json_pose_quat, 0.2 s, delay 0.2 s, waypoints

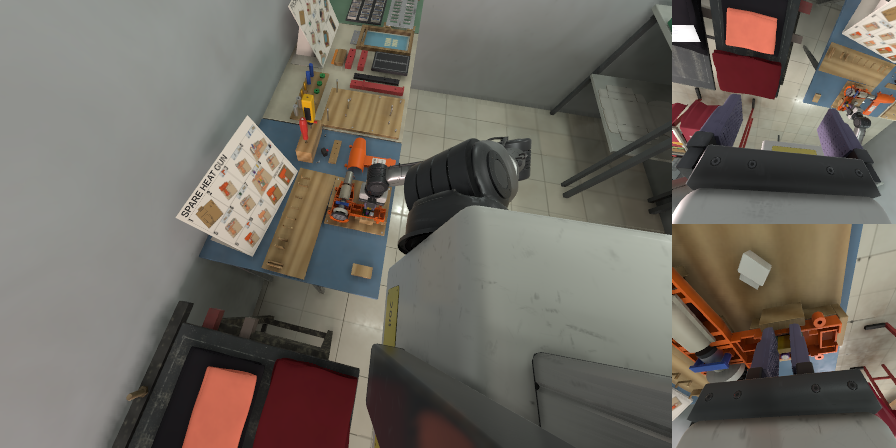R 106 -465 920, 0 3 -100, -100 7 1, 17. L 454 119 1521, 0 0 -100, 0 -100 0, 94. Base. Head -80 69. Camera 170 -55 1711, 6 -36 -93, -98 -17 0
{"right": {"position": [0.106, -0.465, 0.920], "rotation": [0.008, -0.682, 0.731, 0.012], "gripper": 0.017}, "left": {"position": [0.454, 0.119, 1.521], "rotation": [0.000, -1.000, 0.000, 0.000], "gripper": 0.094}, "base": [0.000, 0.000, 0.000], "head": [-1.396, 1.198]}

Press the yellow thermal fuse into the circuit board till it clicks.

{"right": {"position": [0.106, -0.466, 0.918], "rotation": [0.015, -0.682, 0.731, 0.016], "gripper": 0.000}, "left": {"position": [0.453, 0.118, 1.520]}, "head": [-1.394, 1.198]}
